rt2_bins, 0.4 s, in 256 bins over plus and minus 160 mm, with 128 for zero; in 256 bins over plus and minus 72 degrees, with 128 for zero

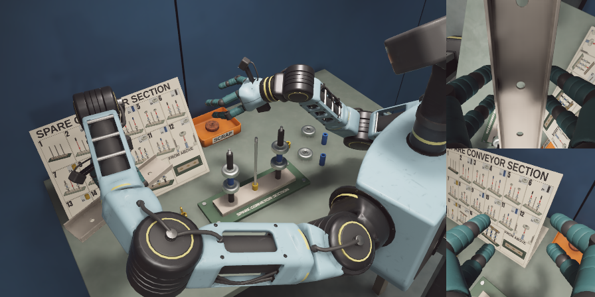R 548 15 295, 84 31 -44, 34 -94 0, 60, tips 19 -38 131, 19 38 131, -19 38 131, -19 -38 131. L 495 364 276, 0 0 -100, 100 9 0, 50, tips 18 33 131, 19 -33 131, -19 -33 131, -19 33 131. Base. Camera -87 629 941, 53 -51 -68, -72 -69 -4

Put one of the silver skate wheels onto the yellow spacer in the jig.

0 128 126 128 128 128 128 117 128 128 128 128 128 128 128 128 128 128 128 128 129 126 129 128 128 128 175 128 128 128 128 128 128 128 128 128 128 128 128 121 148 122
